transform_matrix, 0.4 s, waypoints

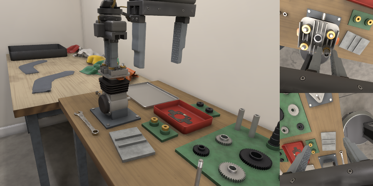R 444 -298 266, 0 0 -100, -100 -6 0, 76. L 457 -32 201, 0 0 -100, 7 -100 0, 21. Base. Camera 235 -590 339, 47 80 -37, 87 -49 3
right matrix: 0.059 -0.998 -0.001 0.444 -0.998 -0.059 0.000 -0.298 0.000 0.001 -1.000 0.266; gripper: 0.076
left matrix: 0.998 0.070 0.003 0.457 0.070 -0.998 -0.005 -0.032 0.002 0.005 -1.000 0.201; gripper: 0.021
base: 0.000 0.000 0.000

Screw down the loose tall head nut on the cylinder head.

right matrix: 0.058 -0.998 0.001 0.444 -0.998 -0.058 0.000 -0.298 0.000 -0.001 -1.000 0.266
left matrix: 0.520 0.854 0.003 0.457 0.854 -0.520 0.000 -0.033 0.001 0.002 -1.000 0.201
